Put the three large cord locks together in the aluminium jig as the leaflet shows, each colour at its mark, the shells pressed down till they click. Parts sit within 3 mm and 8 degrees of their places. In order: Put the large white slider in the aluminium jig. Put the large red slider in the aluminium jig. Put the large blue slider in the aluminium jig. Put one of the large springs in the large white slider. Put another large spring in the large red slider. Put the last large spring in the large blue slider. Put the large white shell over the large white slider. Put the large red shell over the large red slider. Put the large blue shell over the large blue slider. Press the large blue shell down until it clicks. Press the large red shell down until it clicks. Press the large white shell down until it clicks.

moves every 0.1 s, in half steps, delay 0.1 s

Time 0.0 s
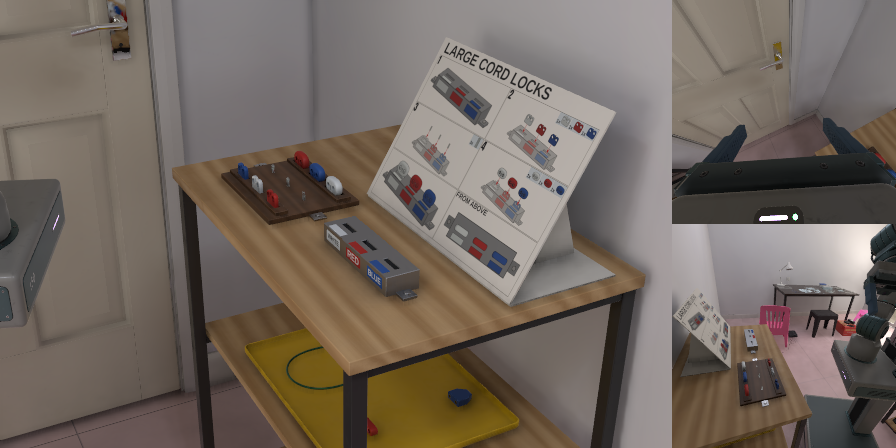C526 R393583663495566575600498508110e336536554

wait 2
R506504506500502500500
R512512514500504498500
R519520524498506496500
R527528533498508494500e513490536
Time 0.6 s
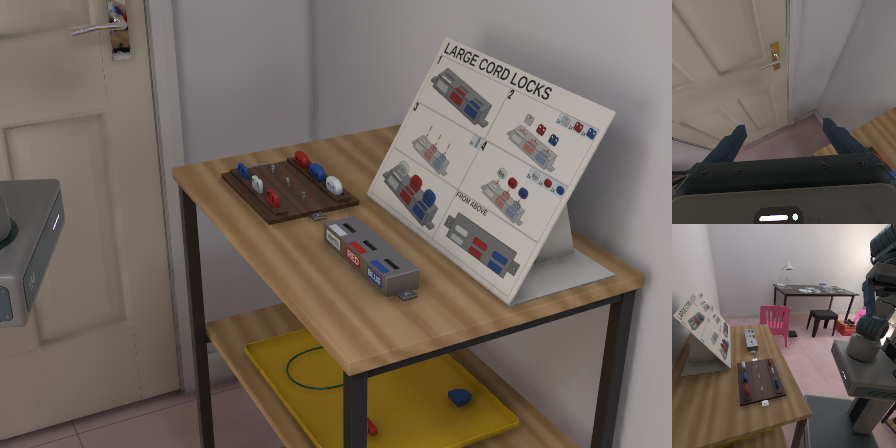C526 R394584665497566575600497506110e337535555

R537536541498512494500e517488546
R545546545498516494500e527486553
R551554547498516492500e537486555
R557562547498518492500e545486559
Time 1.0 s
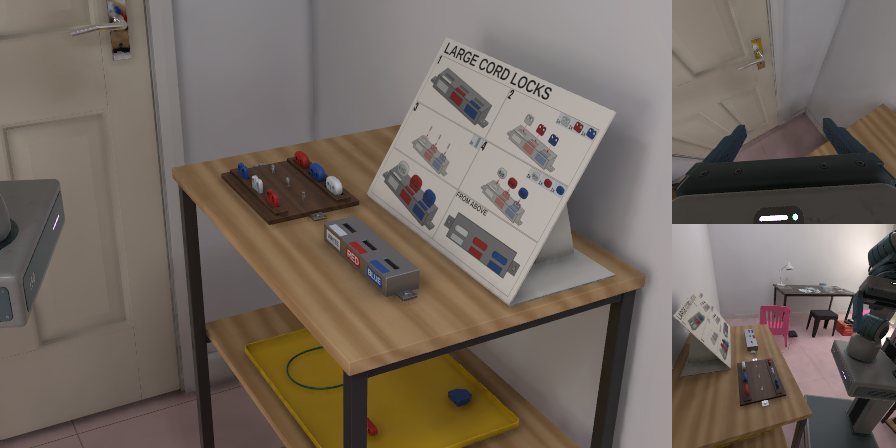C526 R402593674507567574600493497110e342533564

R563570548498520492500e554490563
R567578544498522492500e564492564
R567584536498524492500e575496560
R567586528498528492500
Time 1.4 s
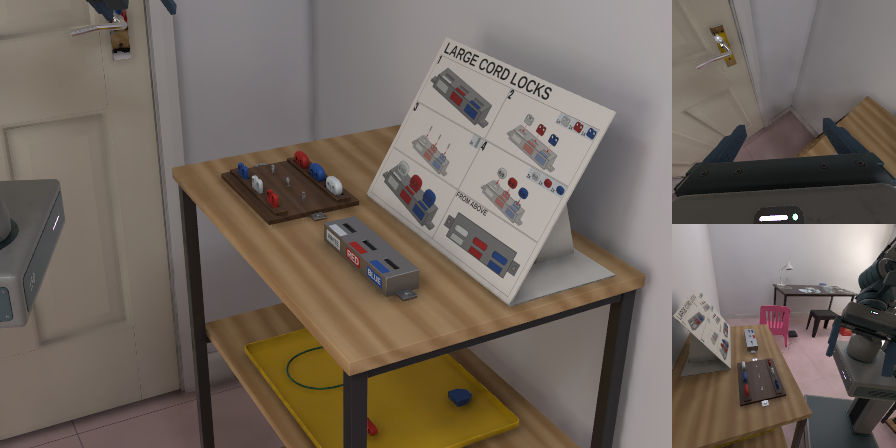C526 R416608684521568570598487483110e353530578

R568588520498528492500
R564586512498528494500e601514543
R560582499498530494500e607520529
R558572487498534496500e612528517
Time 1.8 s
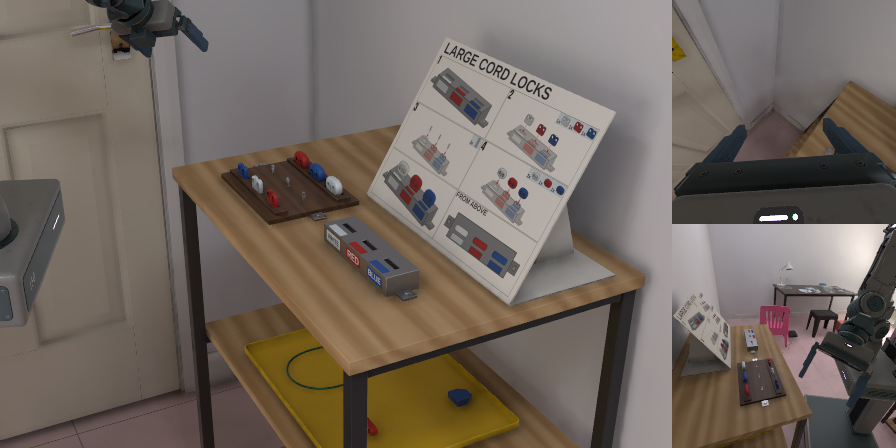C526 R430626687538568563591482464110e372532589

R551564479498534498500e612534507
R545554471498534498500e612538493
R541542461498534498500e609544481
R537532453498534500500e603550471
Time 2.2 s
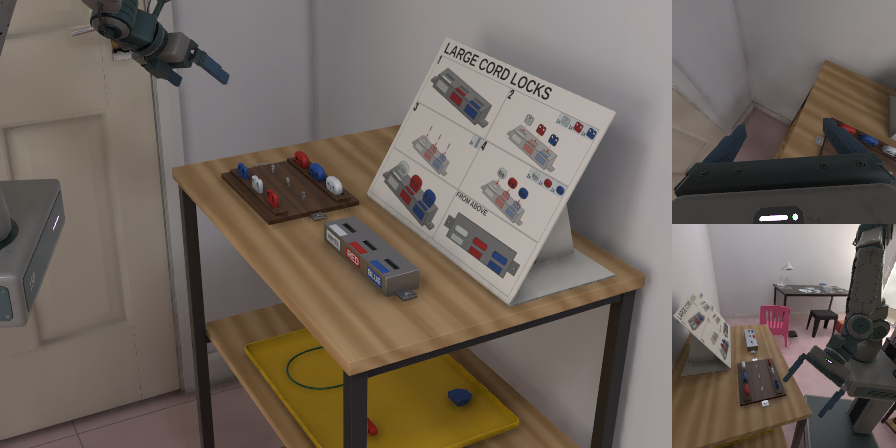C526 R440640682553568550579480443110e396538590

R535520449496534502500e597552460
R533510445496534502500e589556454
R530500439496532502500e579556448
R526494435496532502500e567556444
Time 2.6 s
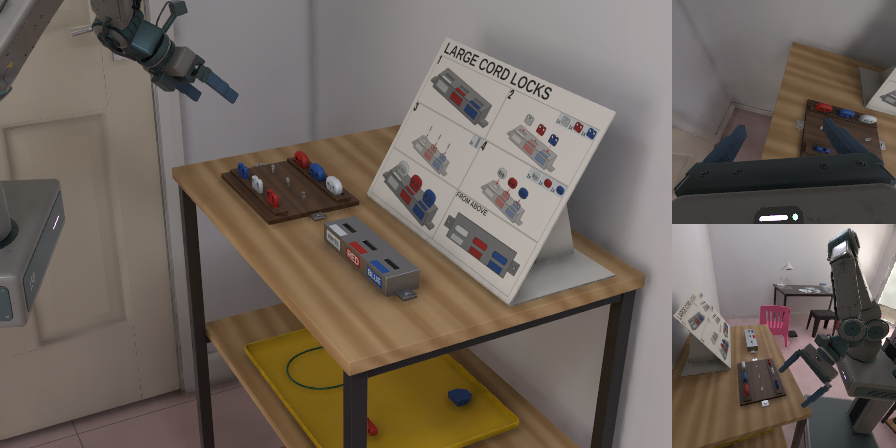C526 R448644671563570534563479426110e416549582

R524488435496530504500e557554443
R522486437498526504500e547554445
R520484438498524502500e539548447
R515484442496522502500e531544455
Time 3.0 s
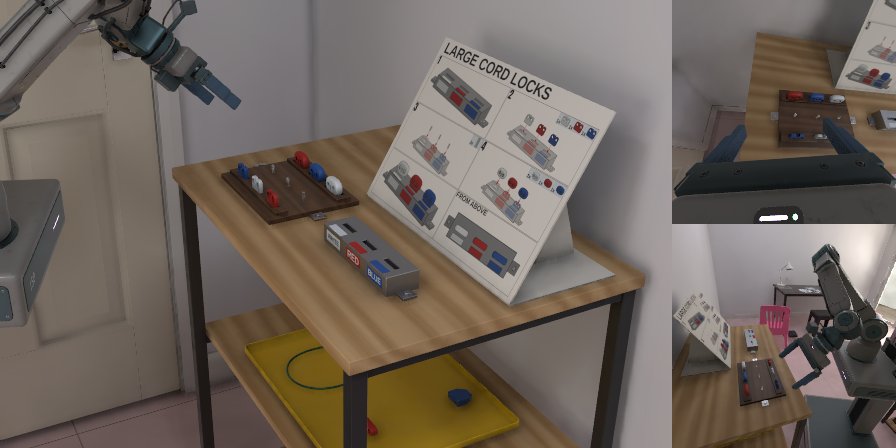C526 R452641658566573519548479415110e429561570

R513484450496518504500e525538461
R511486456498516504500e519532466
R509488464498512502500e513524474
R505492476498508500500e506516482
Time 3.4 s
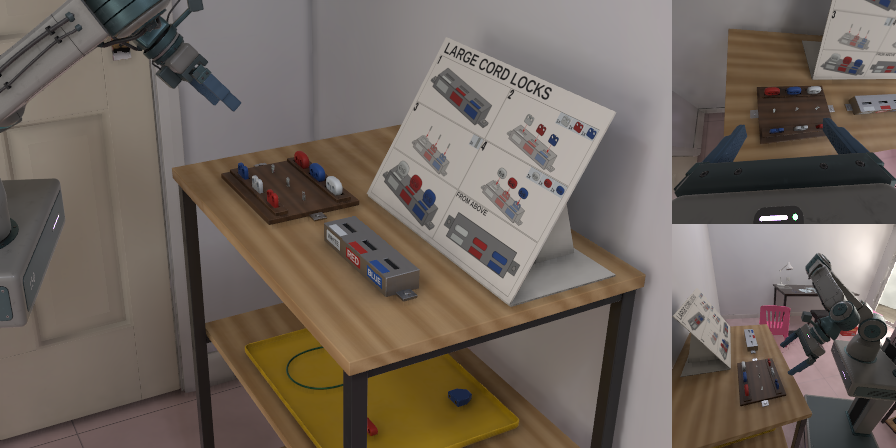C526 R455638647566575509537478410110e434569560

R502496488e504508492
R500500494500502500500e502504498
R500500498
R500500500
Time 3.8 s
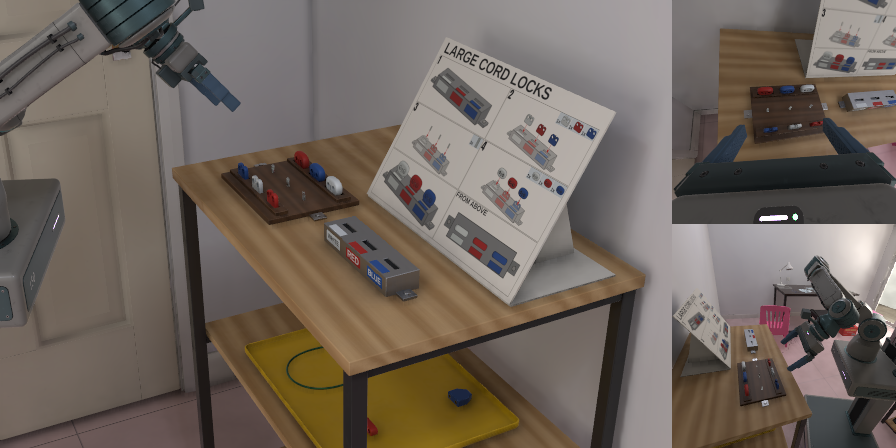C526 R455637645566575507535478409110e435571558

hold
R500502498500500500460
R502510492504498500460
R504520482508496500460
R509532470516492502474
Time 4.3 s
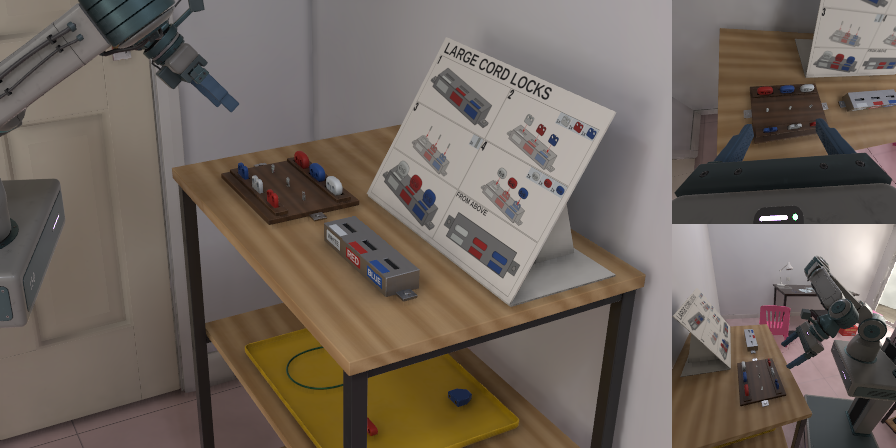C526 R455638644566575508535479409074e436572557

R511542462522488503500
R513546458524486503500
R511544462524488503500e491572400
R507534470518490502500e488562424
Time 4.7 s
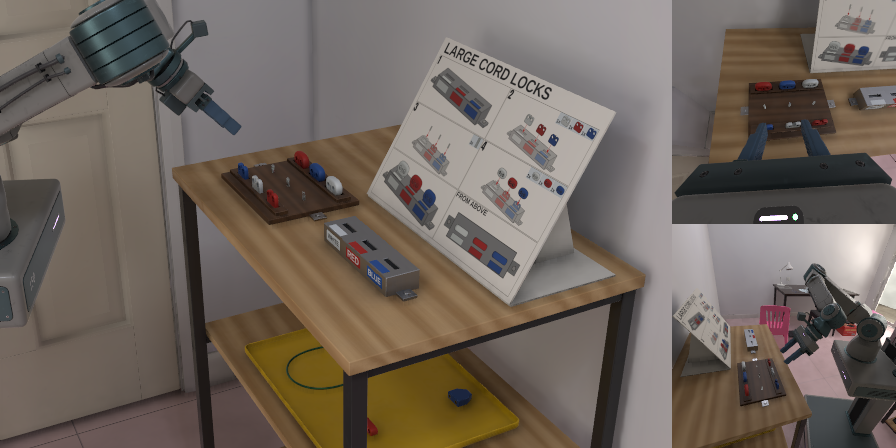C526 R458646637564574523542492410048e435581540

R505522478510494500500e491542450
R502510490e497520478
Re500506494
R500502500
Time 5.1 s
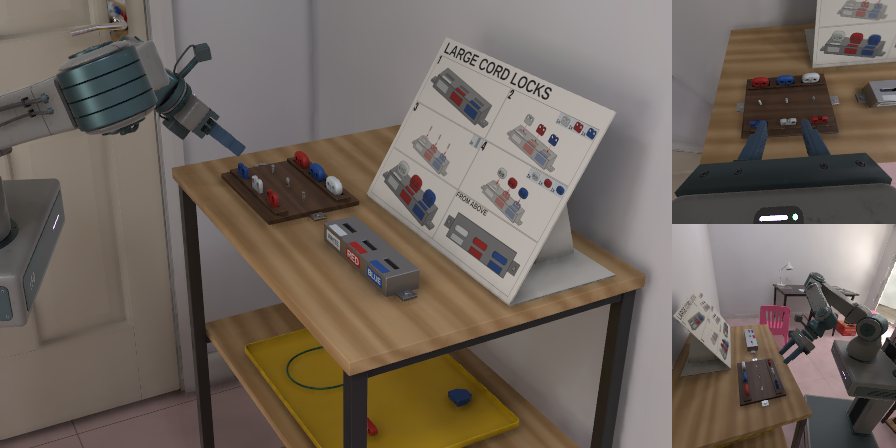C526 R459651632562572532546500411048e434591528

hold
hold
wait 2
R506512500
R514526502
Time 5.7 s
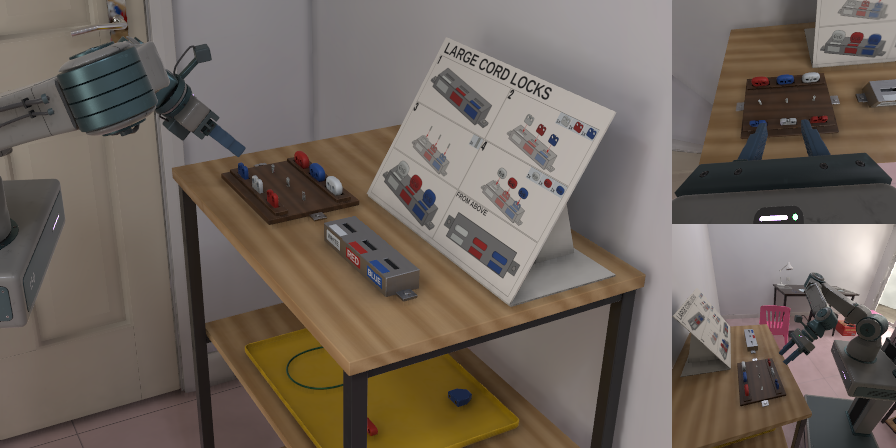C526 R459652632562572532546500411048e434591528

R522544505
R528554507502502502500
R532558511
R532552513e524546515
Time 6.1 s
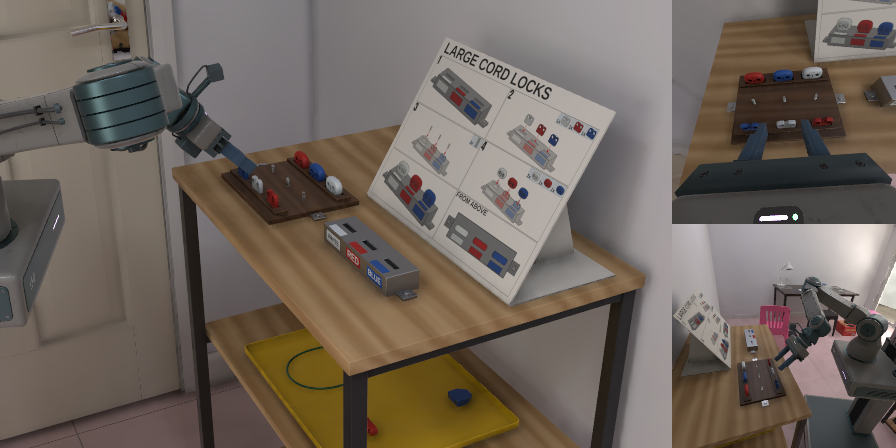C526 R464662633562572532546501411048e437596530

R526538511
R518524508
R510510504
hold
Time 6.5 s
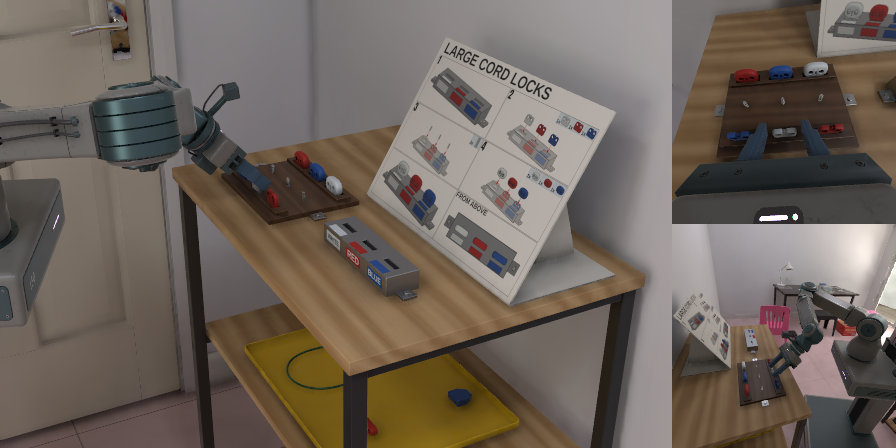C526 R469669635562572532545501411048e441604532

R500500500
R500500500500500500460
R500500500500500500460
R500500500500500500460
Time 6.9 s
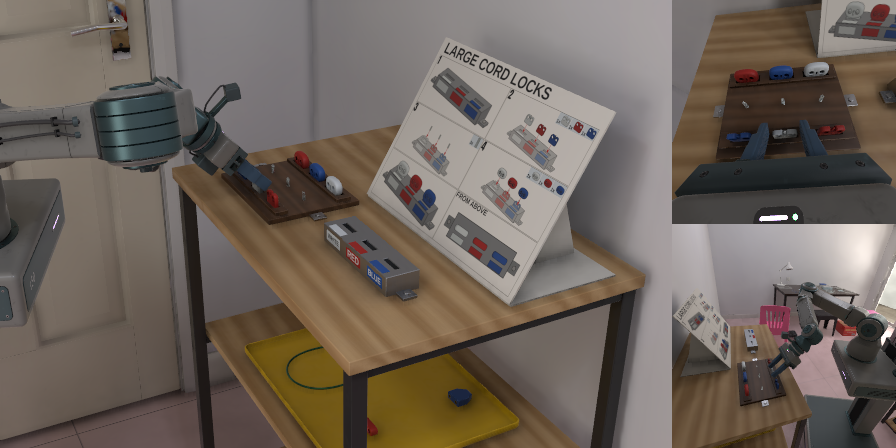C526 R469669635562572532546501411034e441604532

R500500500500500500490
R500500500500500500490
R500500500500500500490
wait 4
R500484500
R500466498
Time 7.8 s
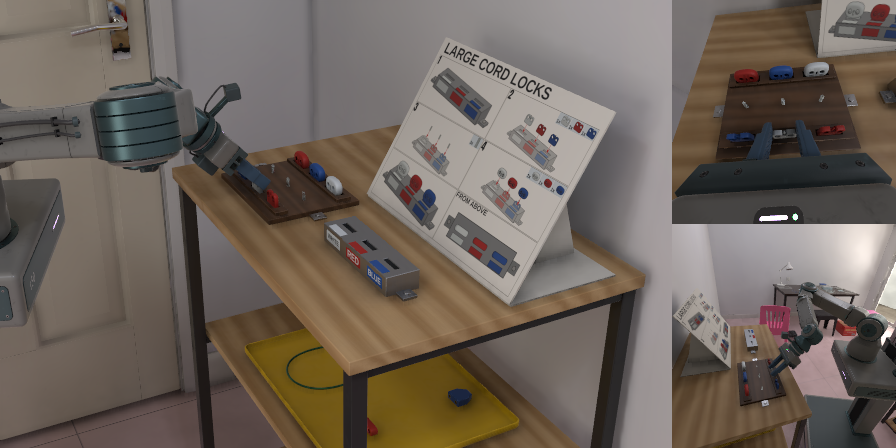C526 R469669635562572532545501411033e441604532

R508446488
R521438475e467462471
R543446451e453472447
R560464429500500500500e446484433
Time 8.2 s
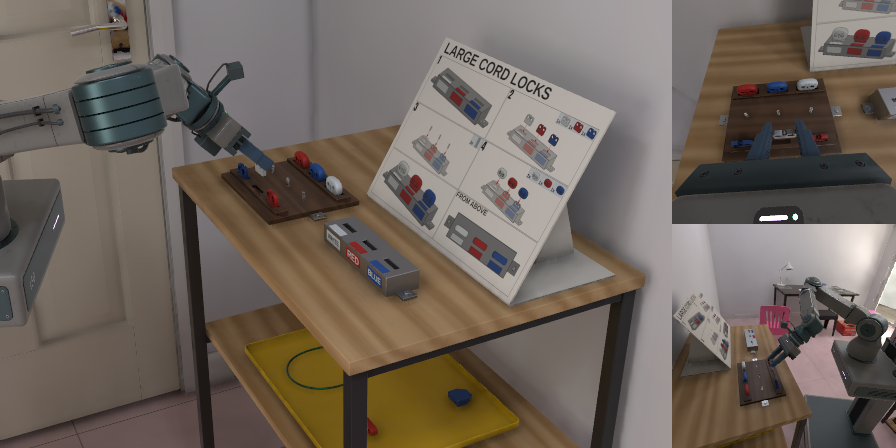C526 R472658632562572532546501411033e436597529

R572482418e446498433
R574494414e450506439
R576500414e453508447
R576500414e459508457
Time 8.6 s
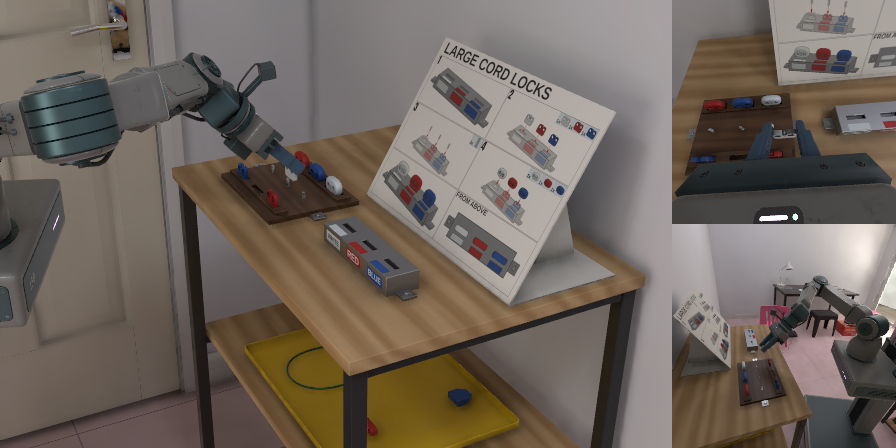C526 R487654615562572532545501411033e425595515

R574502414e465510465
R570506418e473510473
R562514427e482514480
R549522443e492520486
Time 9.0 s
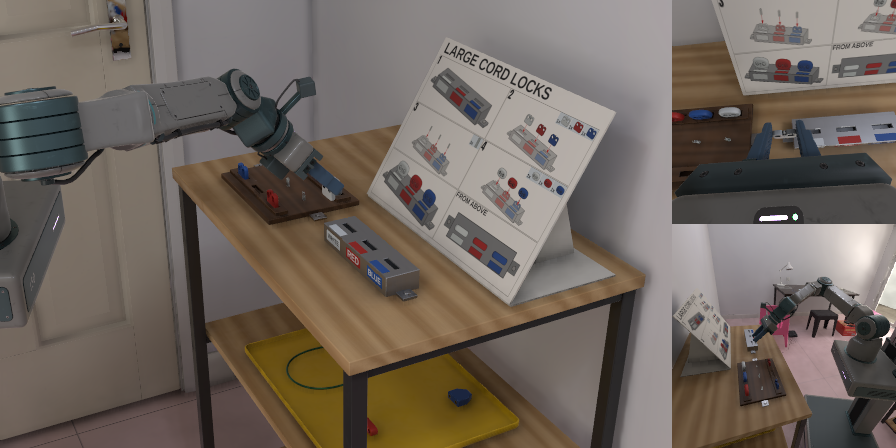C526 R502655597562572532545501411033e418597507

R531528465e500524492
R516528482e504524496
R506518492498500500500
hold
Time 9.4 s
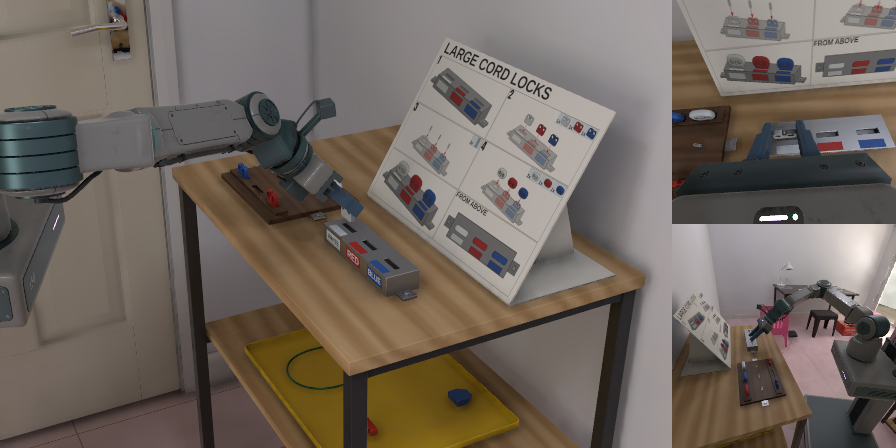C526 R508661590562571532545501411033e417602505

hold
hold
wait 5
R502506498
R502512498
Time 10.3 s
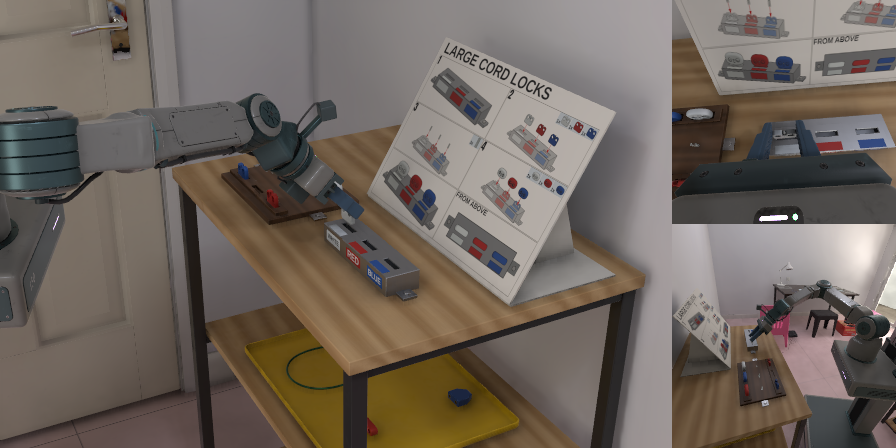C526 R508661590562572532545500411033e417602505

R502512498
R502510500500502500500
R500508500
R500510500
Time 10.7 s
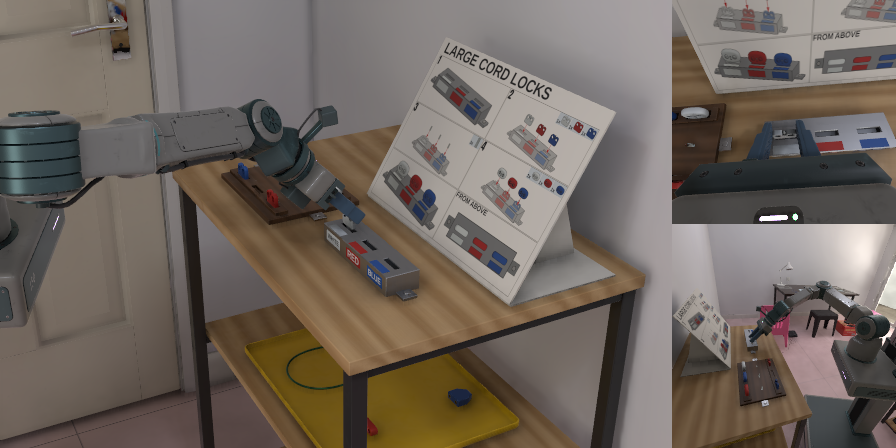C526 R509663590562572531545500411033e418603505

R500508500
R500508500
R500508500
R500508500
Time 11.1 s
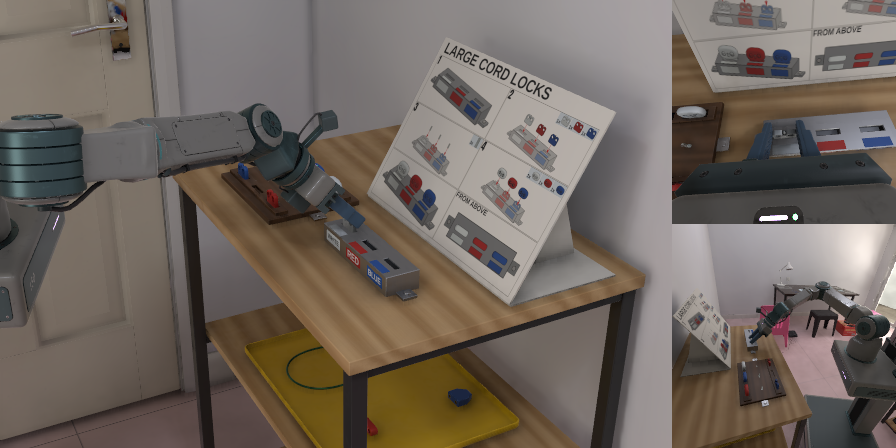C526 R509665590562572531545500411033e418604505

hold
hold
R500500502500500500515
hold
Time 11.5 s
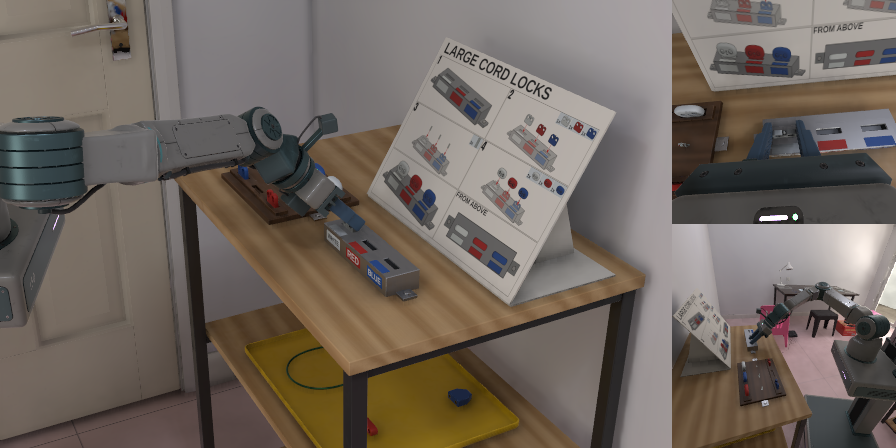C526 R509666590562572531545500410033e418605505

hold
hold
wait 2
R494484498
R486470498
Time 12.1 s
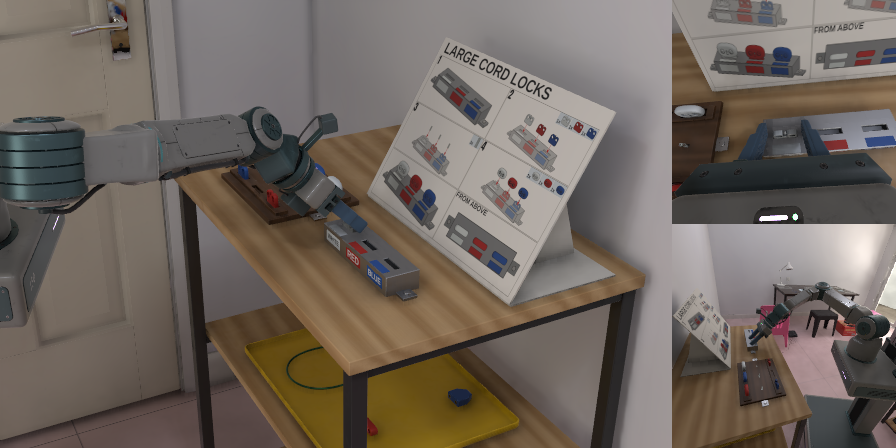C526 R509666590562572531545500411048e418605505

R468458505e480474494
R454458519e480474494
R437466538e488474500
R425478556e500480506
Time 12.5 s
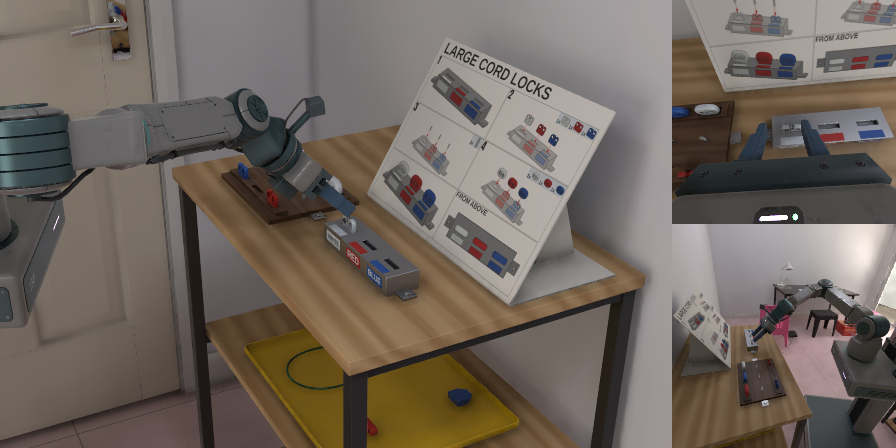C526 R503658591562572531545500411048e415600504

R418490566500498498500
R420498568
R422504568502500500500
R426510566502500500500e537508529
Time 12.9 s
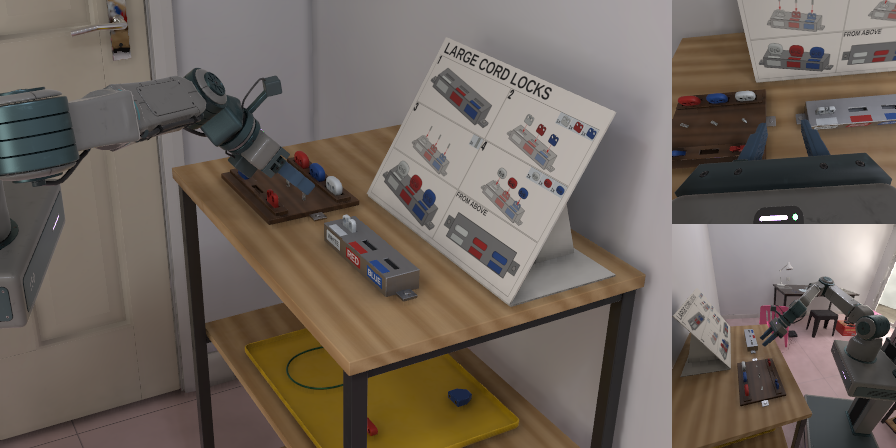C526 R486655604563571532545500411048e416596506

R437518554e539516529
R451524543e537520527
R469528527e528518519
R484528514e518518510
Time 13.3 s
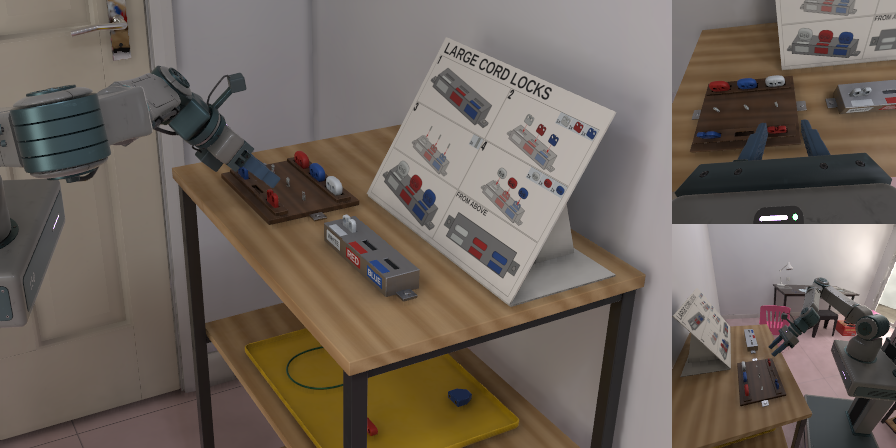C526 R473659616563571532545500411048e424599512

R494516506
R498506502
hold
hold
